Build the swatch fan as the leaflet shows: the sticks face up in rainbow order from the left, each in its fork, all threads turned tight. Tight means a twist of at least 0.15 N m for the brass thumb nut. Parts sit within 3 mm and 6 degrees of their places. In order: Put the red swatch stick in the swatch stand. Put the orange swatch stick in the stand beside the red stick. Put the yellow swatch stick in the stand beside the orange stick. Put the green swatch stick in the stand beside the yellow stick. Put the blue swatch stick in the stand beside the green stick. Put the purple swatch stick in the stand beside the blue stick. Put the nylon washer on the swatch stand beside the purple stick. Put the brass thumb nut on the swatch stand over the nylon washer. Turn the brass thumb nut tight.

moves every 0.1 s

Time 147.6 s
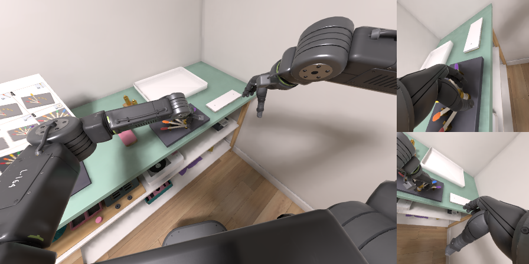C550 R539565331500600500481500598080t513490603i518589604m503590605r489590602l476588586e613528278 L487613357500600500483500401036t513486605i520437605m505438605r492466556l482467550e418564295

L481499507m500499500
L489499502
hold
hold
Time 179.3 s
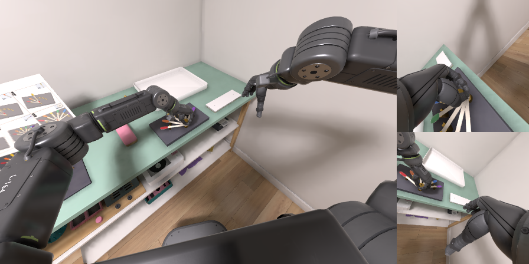C550 R539565332500600500481500598080t513490603i518589604m503590605r489590602l476588586e613528279 L484614358501600499416500446001t513467601i519459602m505447605r492464547l482465543e412566293

Lt496478490m498521490
Lt504477488m498518492
L495499503t504475487i500512495m495517492
Lt504475486
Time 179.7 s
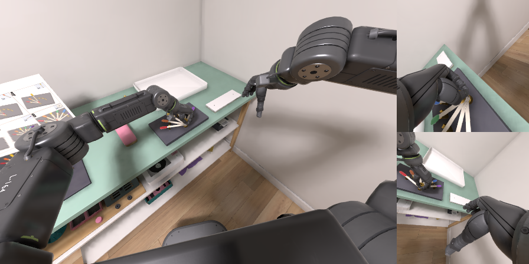C550 R539565332500600500482500598080t513490603i518589604m503590605r489590602l476588586e612528279 L484613358501600500416500446000t514462601i516456604m507451605r492464547l482465543e412566293

L494497502
L494491502t503477487i500516493m497517491
L494484503i500516492
L494480502i499517492m497518491
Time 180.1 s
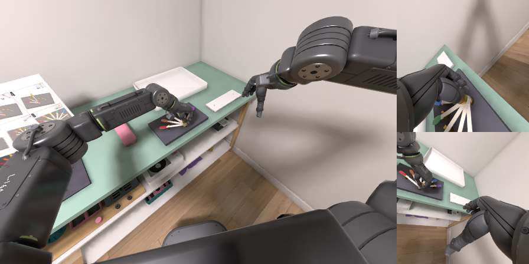C550 R539565331500600500481500598080t513490603i518589604m503590605r489590602l476588586e612528278 L484611358501600500416500446000t513457599i519456605m504453605r492464547l482465543e412565293

L494479502m499519490
L496486499
Lt504482489
Lt504481488i496514493m499515491
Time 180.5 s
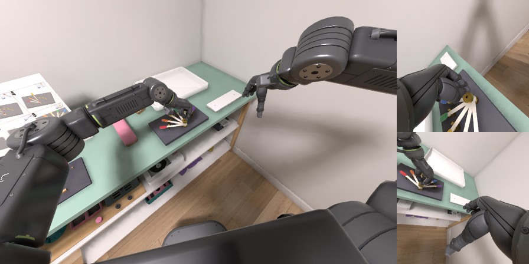C550 R539565331500600500481500598080t513490603i518589604m503590605r489590602l476588586e614528278 L484607358500600500416500446000t512457600i519460604m505456604r492464547l482465543e412563293

hold
hold
hold
Lt503484491i497511495m499513493r500499499l500499499
Lt502491496i498507498m499509496r500499498
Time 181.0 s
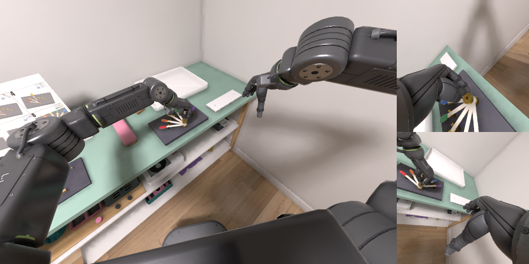C550 R539565331500600500481500598080t513490603i518589604m503590605r489590602l476588586e613528278 L484607358500600500416500446000t512458600i519460604m505457604r492463547l482465542e412563293

Lt500499499i500503499m499504498l500499498
Lt500506501i502500500m500501500l500499499
Li501500500r500501501l500501501
Lt500504501r500501503l501501503
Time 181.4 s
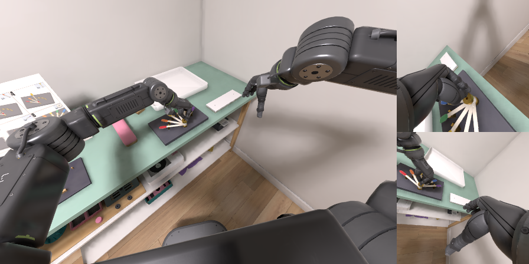C550 R539565331500600500481500598080t513490603i518589604m503590605r489590602l476588586e613528278 L484607358500600500416500446000t512462601i520460605m504457605r492464546l481465542e412563293

Li501498501r500502504l501502503
Ll501501503
Lt499504501i501497501m500498500l500500501
Lt499512502i501490502m500491501r500501502l500501503
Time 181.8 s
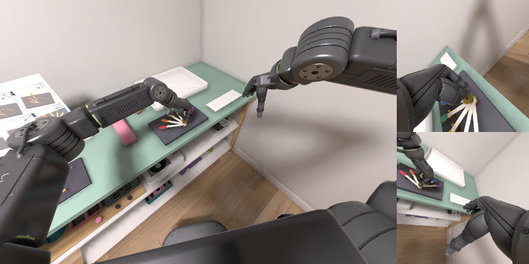C550 R539565331500600500481500598080t513490603i518589604m503590605r489590602l476588586e613528278 L484607358500600500416500446000t512463601i522458606m504456605r492465550l482466545e412563293

Lt499520502i501482502m500482501r500502503l500501503
Lt500519502i500481501m501482501r500501505
Li501484500m501488500
Li499489499r500499503l500500501
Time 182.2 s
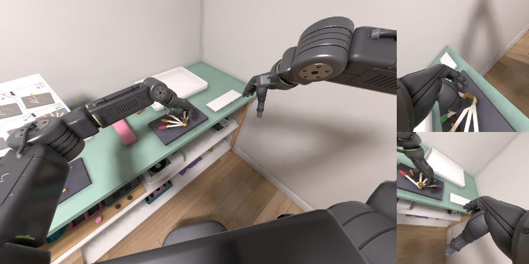C550 R539565331500600500481500598080t513490603i518589604m503590605r489590602l476588586e613528278 L484607358500600500416500446032t511483604i522439607m505438606r492467554l482467548e412563293

Lt501502500i499497498l500500501
Ll500500501
Lt501500500i499502498m500500499l500500501
Lt501500501
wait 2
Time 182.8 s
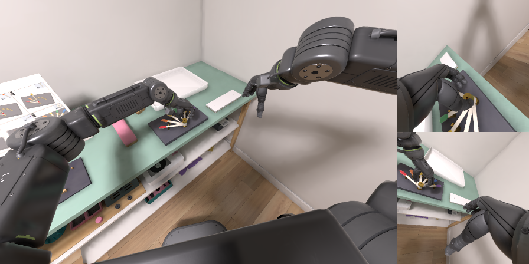C550 R539565331500600500481500598080t513490603i518589604m503590605r489590602l476588586e613528278 L484607358500600500416500446034t513484604i520438605m505438605r492466555l482467549e412563293

L499500499500493500500l501500501
L498501500500486500500
L497502501500480500500
L497502501500478500500
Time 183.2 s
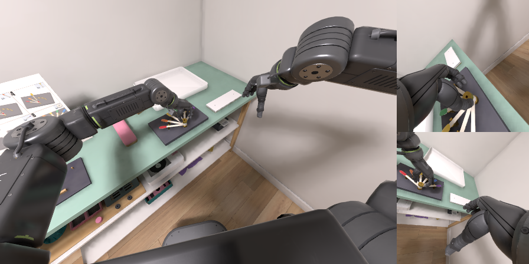C550 R539565331500600500481500598080t513490603i518589604m503590605r489590602l476588586e613528278 L483607359500600500426500433034t513484605i520438605m505438605r492466555l483467550e411562293

L497502501500478500500
L497502501501478500500
L497502501501478500500
L497502501500478500500
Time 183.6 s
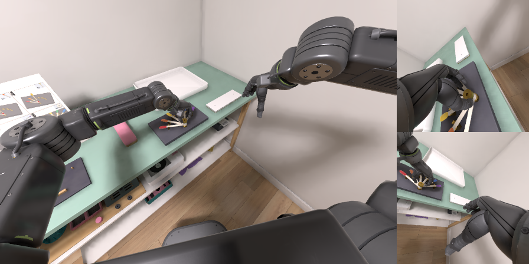C550 R539565331500600500481500598080t513490603i518589604m503590605r489590602l476588586e613528278 L482608360500600500446500416034t513484605i520438605m505438605r492466555l483467550e411561292

L498502501500478500500
L497503501500478500500e506499503
L497503501500478500500
L498504501500479500500
